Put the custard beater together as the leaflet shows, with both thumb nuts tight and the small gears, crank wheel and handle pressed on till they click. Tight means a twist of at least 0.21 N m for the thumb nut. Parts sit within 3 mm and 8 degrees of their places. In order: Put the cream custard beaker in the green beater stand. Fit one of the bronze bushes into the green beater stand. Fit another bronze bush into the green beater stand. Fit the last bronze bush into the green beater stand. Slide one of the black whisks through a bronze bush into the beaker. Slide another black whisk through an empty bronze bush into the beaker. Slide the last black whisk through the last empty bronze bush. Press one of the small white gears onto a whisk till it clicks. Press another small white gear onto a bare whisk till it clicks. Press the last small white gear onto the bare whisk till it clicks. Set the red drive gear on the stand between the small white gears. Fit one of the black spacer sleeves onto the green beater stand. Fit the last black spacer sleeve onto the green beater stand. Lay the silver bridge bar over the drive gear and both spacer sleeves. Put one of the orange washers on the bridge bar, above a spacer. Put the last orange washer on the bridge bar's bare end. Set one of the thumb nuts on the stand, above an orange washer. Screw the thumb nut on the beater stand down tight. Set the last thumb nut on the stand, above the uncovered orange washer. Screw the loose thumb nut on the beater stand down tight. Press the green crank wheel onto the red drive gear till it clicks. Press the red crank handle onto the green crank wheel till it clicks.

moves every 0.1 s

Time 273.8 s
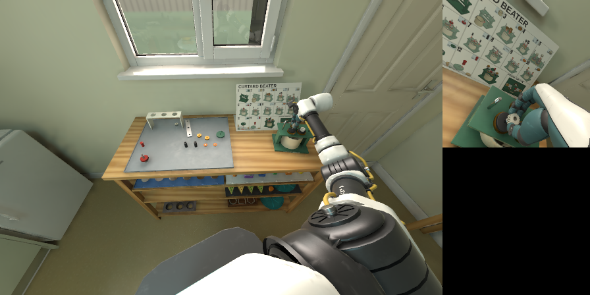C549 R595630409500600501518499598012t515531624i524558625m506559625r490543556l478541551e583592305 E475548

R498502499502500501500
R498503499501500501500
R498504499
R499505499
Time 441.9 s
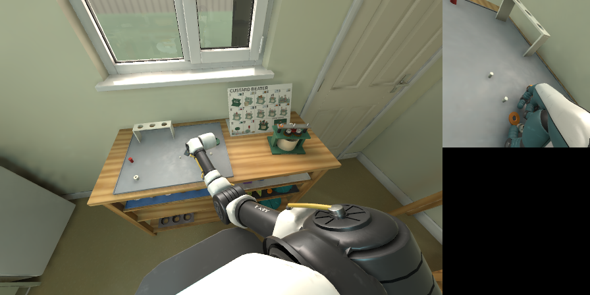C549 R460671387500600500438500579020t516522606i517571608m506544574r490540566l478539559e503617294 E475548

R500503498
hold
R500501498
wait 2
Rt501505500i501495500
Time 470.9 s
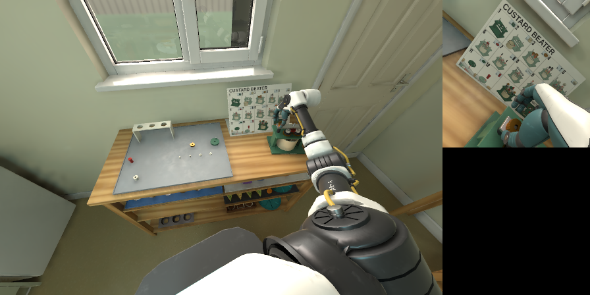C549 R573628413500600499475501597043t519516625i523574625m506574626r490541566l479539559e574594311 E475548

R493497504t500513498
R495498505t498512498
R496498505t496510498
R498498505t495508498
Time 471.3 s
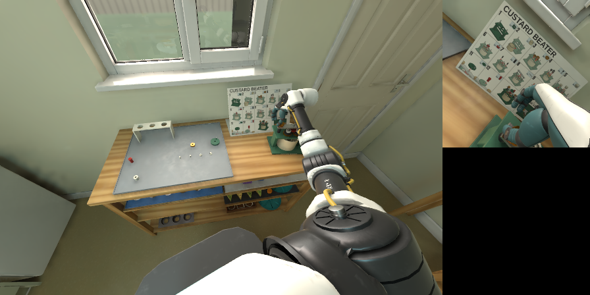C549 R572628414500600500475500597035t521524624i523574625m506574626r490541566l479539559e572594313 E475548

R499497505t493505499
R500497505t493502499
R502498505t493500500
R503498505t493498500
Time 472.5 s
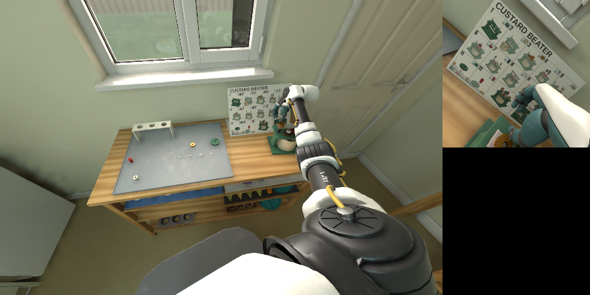C549 R575627419500600500475500597033t510526624i523574625m506574626r490541566l479539559e567590318 E475548

R508500494t498484501
R505500493t501484501
R503499492t504487501
R502498493t506491500
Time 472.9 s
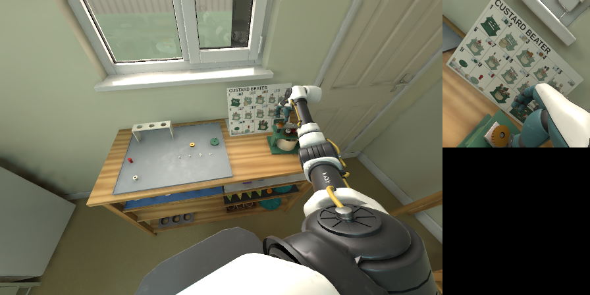C549 R577628418500600500475500597046t508513624i523574625m506574626r490541566l479539559e568590317 E475548

R501498495t507495500
Rt508498500
Rt508502500
Rt508504501
Rt509506501
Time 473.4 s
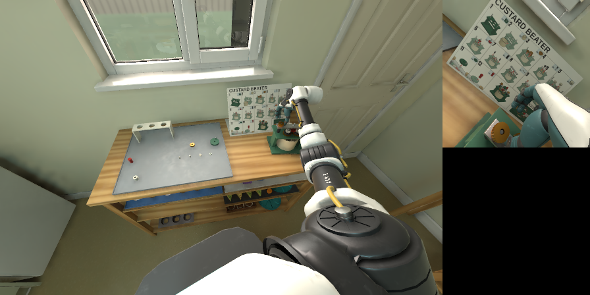C549 R578628418500600500475500597048t511511624i523574625m506574626r490541566l479539559e569590317 E475548

R497498497t509507501
R497498496t509508500
R497498495t509508500
R497499494t510508500
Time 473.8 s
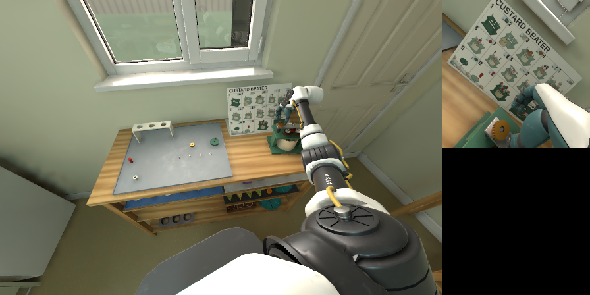C549 R578628417501600500474500597044t512515625i523574625m506574626r490541566l479539559e570590316 E475548

R497499493t510508499
R495498493
R494498493t510505499
R492498493
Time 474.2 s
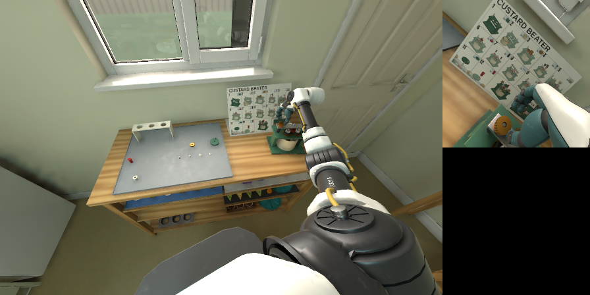C549 R578628415501600500474500597038t513521624i523574625m506574626r490541566l479539559e573592313 E475548

R491498493t511503500
R490498494t512503500
R490498495t513504500
R490498497
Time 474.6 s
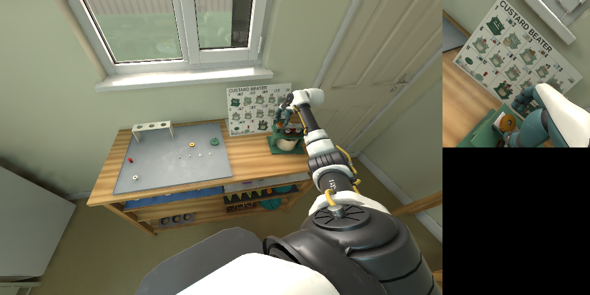C549 R577628413501600500474500597043t516515625i523574625m506574626r490541566l479539559e575593311 E475548

R490498499
R491498501t504510499
R493499501
R495498502
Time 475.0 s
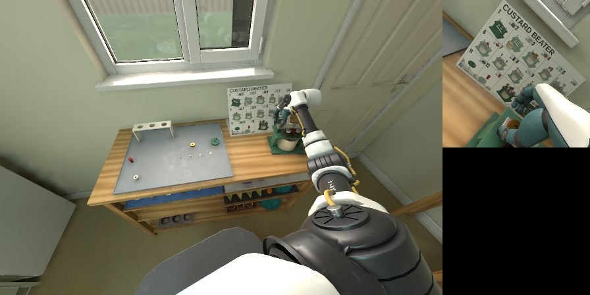C549 R574628413500600500475500597039t526520624i523574625m506574626r490541566l479539559e575594311 E475548

R495498502t497505499
R495498502t495504500
R495498503t493502500
R497498504t492501500
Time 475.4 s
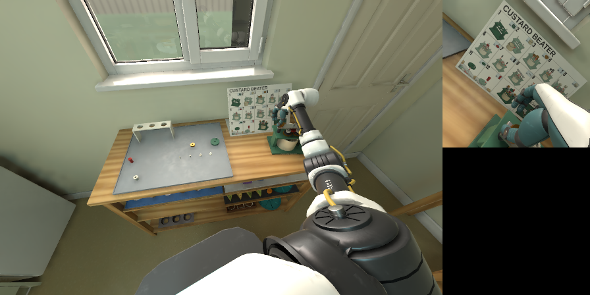C549 R572628414500600500475500597036t523523624i523574625m506574626r490541566l479539559e572594312 E475548

R498498504t490501500
R499498504t490500499
R500498504t489501499
R502498505t490501499
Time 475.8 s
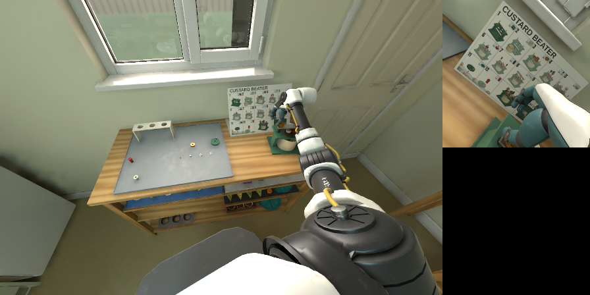C549 R571628416500600500475500597039t519520624i523574625m506574626r490541566l479539559e570594315 E475548

R504498505t489502499
R506498504t489501499
R507498503t488500499
R508498501
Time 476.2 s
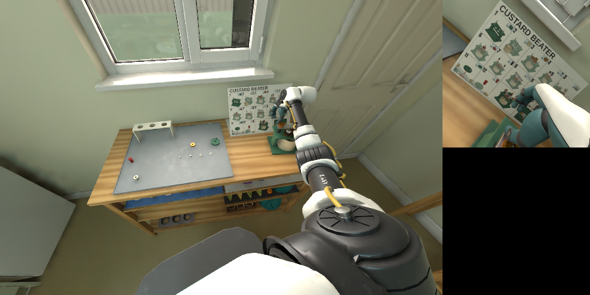C549 R572628419499600500475500597034t516525623i523574625m506574626r490541566l479539559e567592317 E475548

R509499500t490495500
R509499498t493492501
R508499497t495490501
R507499496t499488501
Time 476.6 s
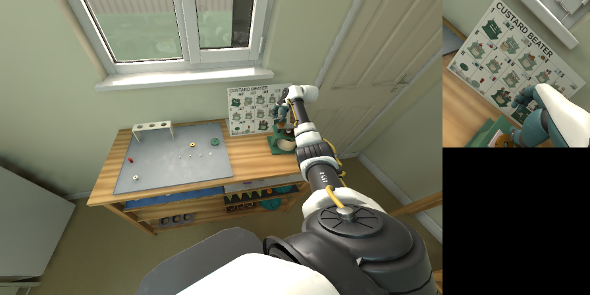C549 R575628419500600500475500597033t508526623i523574625m506574626r490541566l479539559e566590318 E475548

R506499495t501488501
R505499494t503488501
R504499493t505489501
R503499493t507490501
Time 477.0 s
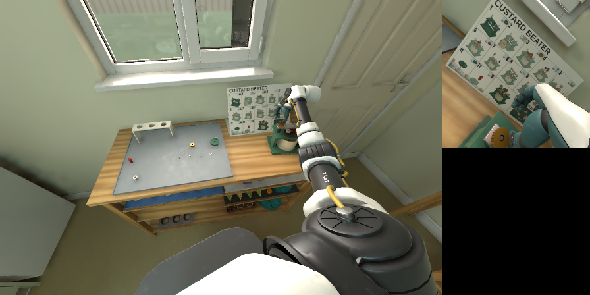C549 R577628419500600500475500597040t508519624i523574625m506574626r490541566l479539559e568590318 E475548

R502499492t508492501
R501499492t508495501
R500499491t508497501
R498499491t508499501
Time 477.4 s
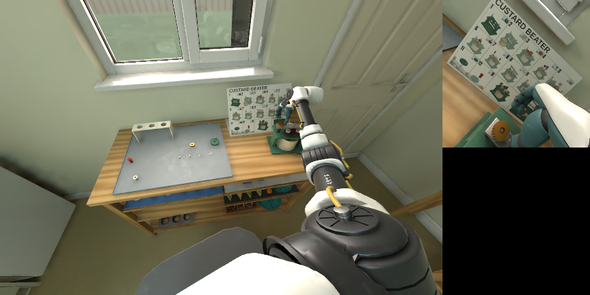C549 R578628417500600500475500597046t511513624i523574625m506574626r490541566l479539559e570591315 E475548

R497498491t508501501
R496498492t508503500
R495498493t507504500
R494498493t507505500
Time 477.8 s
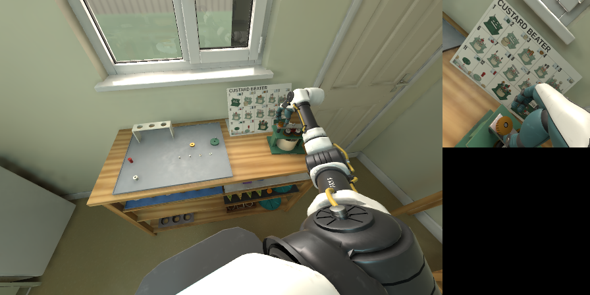C549 R578628414501600500475500597046t514513625i523574625m506574626r490541566l479539559e573592313 E475548

R493498494t507506500
R493498495t507507500
R492498496t506509499
R491498497t506510499
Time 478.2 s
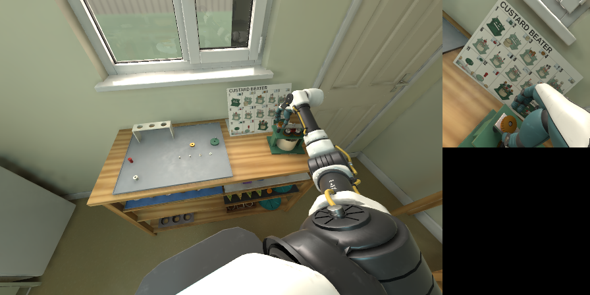C549 R576628413500600500475500597045t516513625i523574625m506574626r490541566l479539559e575593311 E475548

R491498499t505511499
R492498501t503511499
R492498502t501512498
R493498503t499512498
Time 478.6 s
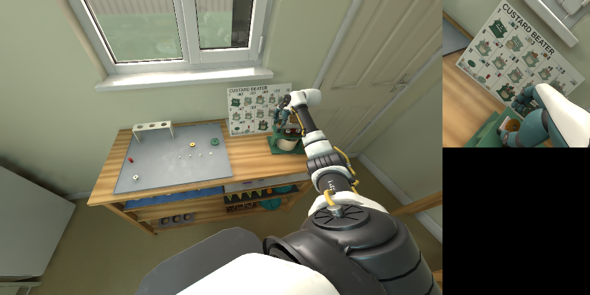C549 R574628413500600500475501597044t520515625i523574625m506574626r490541566l479539559e574594311 E475548

R493498504t498512498
R495498505t496511498
R496498505t495510499
R498498505t493508499
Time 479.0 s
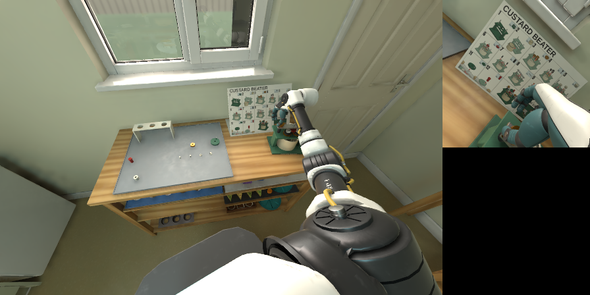C549 R572628414500600500475500597035t521524623i523574625m506574626r490541566l479539559e572594313 E475548

R499498504t493504500
R500498504t492503499
R501498505t492501500
R503498505t491499500
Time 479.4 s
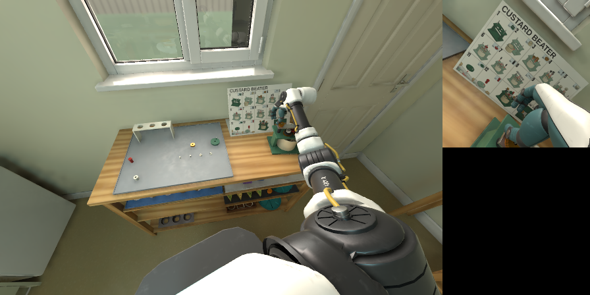C549 R571628417500600500475500597032t518527623i523574625m506574626r490541566l479539559e569593316 E475548

R504498504t492496500
R504499501t493494500
Rt494492500
Rt494491501
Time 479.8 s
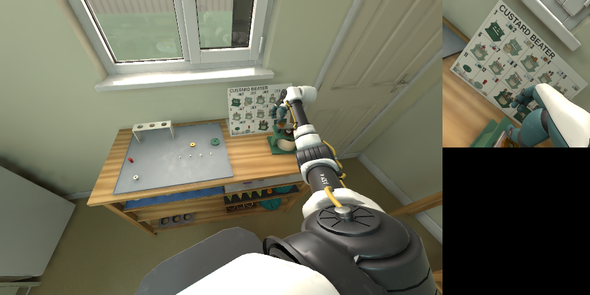C549 R572628418500600500475500597032t514527623i523574625m506574626r490541566l479539559e567592317 E475548

Rt495490501
Rt495488501
R503499497t495487501
R505499498t495486501
R506499498t495485501
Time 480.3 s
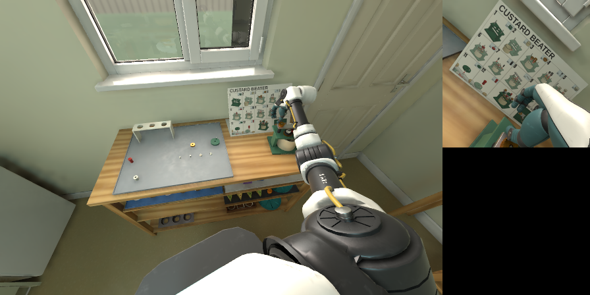C549 R572628419500600500475500597034t515525624i523574625m506574626r490541566l479539559e567591317 E475548

R508499498t495485500
R509499497t494485500
R510499496t494484500
R510499495t494483500
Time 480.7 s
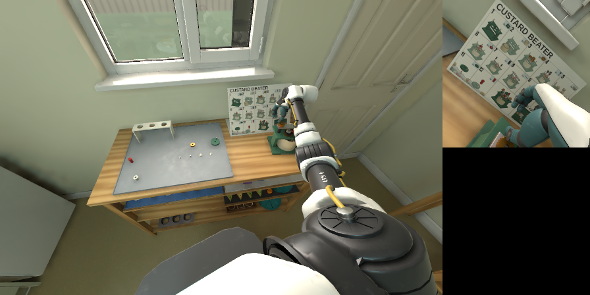C549 R574627420500600500475500597035t515524624i523574625m506574626r490541566l479539559e567590318 E475548

R510500493t494482500
R508500491t496481500
R505500491t499482500
R502499492t504487500
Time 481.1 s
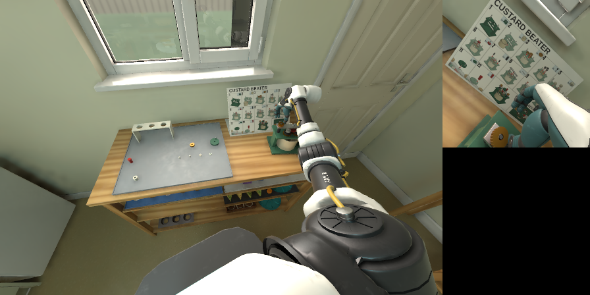C549 R577628418500600500475500597048t507511624i523574625m506574626r490541566l479539559e568590318 E475548

R501499492t506494501
R501499493t506501501
R501498493t505505501
R500498493t504508501
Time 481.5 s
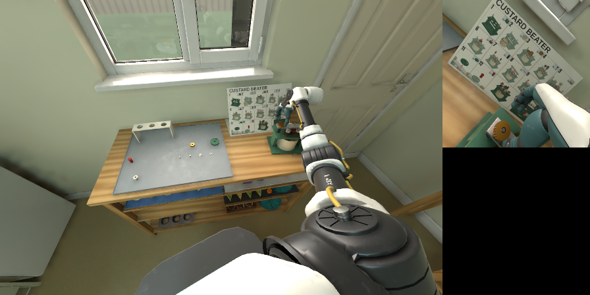C549 R578628417500600500475500597053t512506624i523574625m506574626r490541566l479539559e571591315 E475548

R499498493t504510500
R497498493t504510500
R495498493t505510500
R494498493t505509500
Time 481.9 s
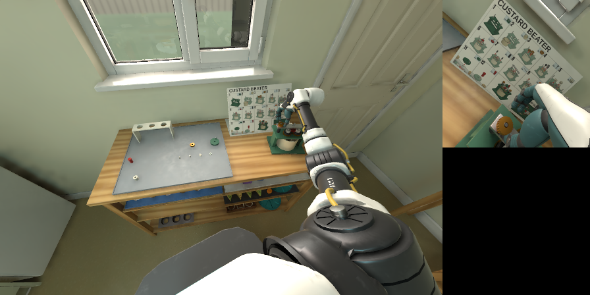C549 R578628414500600500475500597045t513514625i523574625m506574626r490541566l479539559e573592313 E475548

R493498494t506509500
R492497496t506508499
R492498497t507509499
R491498499
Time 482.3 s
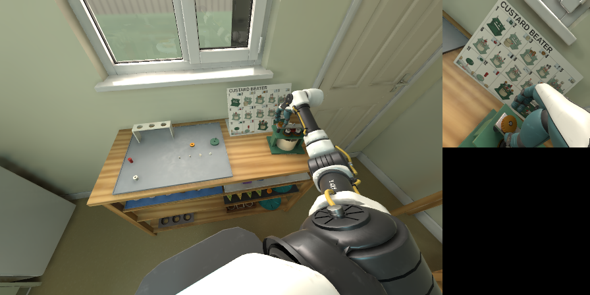C549 R576628413500600500475501597044t513515625i523574625m506574626r490541566l479539559e575593311 E475548

R491498500t508511499
R490497501
R491497503t505513498
R493498504t502513498
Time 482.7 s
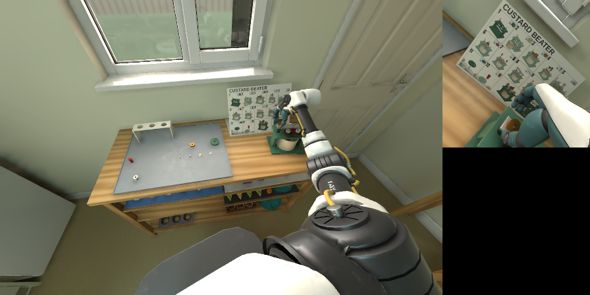C549 R573628413500600499475501597042t520517625i523574625m506574626r490541566l479539559e574594311 E475548

R494498505t499512498
R496498505t497510499
R497498505t495508499
R498498505t494504499
